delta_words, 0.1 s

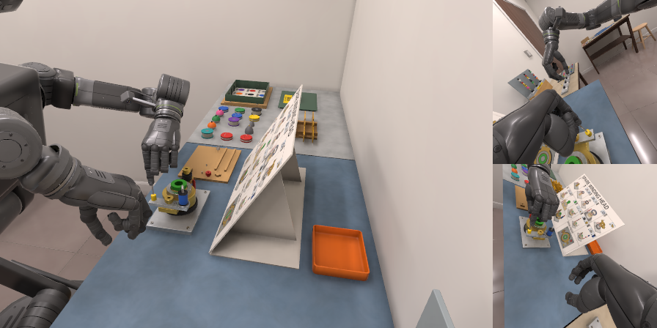R -191 370 413, 0 100 1, 82 0 57, 22, tips 15 28 125, 24 65 125, 6 65 126, -10 40 66, -21 39 59. L -194 411 633, -7 95 -30, -2 30 95, 0, tips 21 -44 80, 17 -47 124, 6 -44 74, -10 -40 66, -22 -39 60. Base. Camera 533, 2 50 87, 100 -3 0

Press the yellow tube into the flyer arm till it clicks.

R right 0 close 1t500500500i500500500r500500499l500500500 L down 4t501500500i500499500m500500500r500500500l500500500
